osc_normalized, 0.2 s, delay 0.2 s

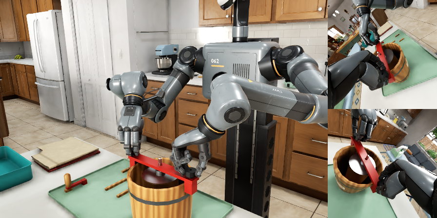R 596 -74 234, -1 0 -100, 85 52 0, 21, tips 18 29 123, 25 65 124, 6 68 124, -13 42 57. L 606 145 236, 0 -1 -100, -9 100 -1, 22, tips 17 -28 123, 25 -68 125, 6 -67 124, -14 -43 56. Camera 1135 515 576, -73 -63 -26, -65 76 -3

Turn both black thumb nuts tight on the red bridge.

[0.000, 0.000, 0.000, 0.000, 0.000, 0.000, 0.45, 0.000, -0.006, 0.002, 0.001, 0.009, 0.002, 0.000, 0.008, 0.002, 0.000, 0.000, 0.000, 0.000, 0.000, 0.000, 0.000, 0.000, 0.000, 0.42, 0.000, 0.014, 0.002, 0.001, -0.010, 0.002, 0.000, -0.006, 0.003, 0.000, 0.000, 0.000]
